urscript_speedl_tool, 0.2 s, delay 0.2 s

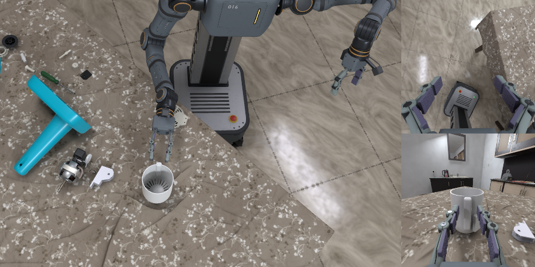R 22 1427 567, -8 1 -100, -100 0 8, 40. L 648 1273 785, 0 92 -39, -81 -23 -53, 106. Camera 1549, 10 90 42, 99 -11 0

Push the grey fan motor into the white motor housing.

speedl(in_tool([0.154, 0.155, 0.063, -0.32, -0.44, 0.07]), a=5) # right
rq_move(158) # right
speedl(in_tool([0.000, 0.003, 0.001, 0.00, 0.00, 0.00]), a=5) # left
rq_move(0) # left
